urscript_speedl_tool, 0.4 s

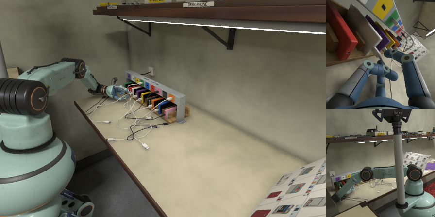R -235 485 1145, 97 5 -26, -24 -19 -95, 27, tips 0 29 103, 16 9 146, -16 9 147. Base. Camera 536, 0 46 89, 100 -1 0

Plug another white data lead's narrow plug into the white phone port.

speedl(in_tool([0.015, -0.022, -0.099, 0.24, 0.09, -0.05]), a=5)
rq_move(207)
set_thumb([0.000, 0.000, 0.000])
set_index([0.000, 0.000, 0.000])
set_middle([0.000, 0.000, 0.000])
set_base([0.000, 0.000, 0.000])
